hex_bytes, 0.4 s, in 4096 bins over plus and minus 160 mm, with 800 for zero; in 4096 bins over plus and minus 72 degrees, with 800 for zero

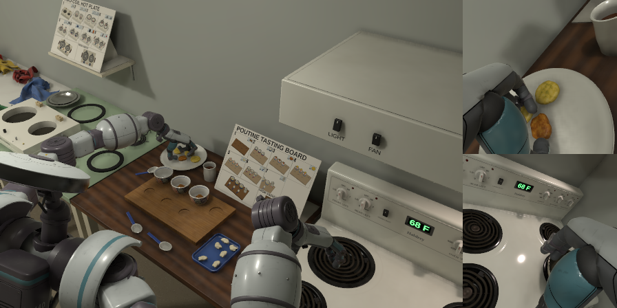R 200 921 784, 0 100 -1, 97 0 25, 119, tips 21 -14 152, 30 130 154, 6 130 155. L -246 1237 1704, 0 100 0, -92 0 -39, 26, tips 24 -26 133, 25 -91 135, 9 -54 93. Camera 1248, 0 58 81, 100 1 0

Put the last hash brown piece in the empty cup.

80080080080080080000080080080080080080080080080080080080C800800800CE88017CC801800837800800800800
